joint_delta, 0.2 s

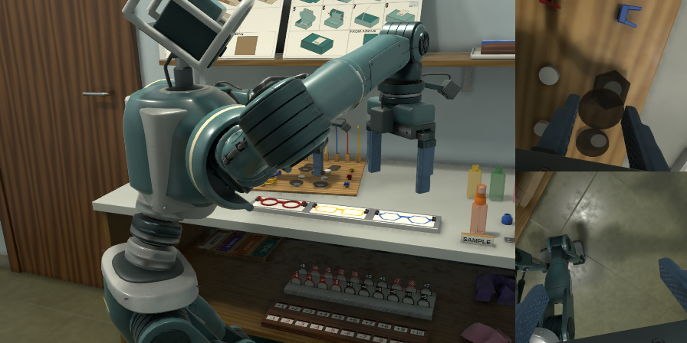R joints 36 117 -9 125 -54 100 -152, 252 -386 1087, 0 0 -100, -2 -100 0, 110. L joints 85 48 -89 83 -93 87 -7, 527 292 863, 0 0 -100, -67 -74 -1, 43. Torso joints 332. Base. Camera -291 -1014 1365, 40 86 -31, 90 -44 -5

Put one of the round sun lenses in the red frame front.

L499530494624499500574496 B500500500
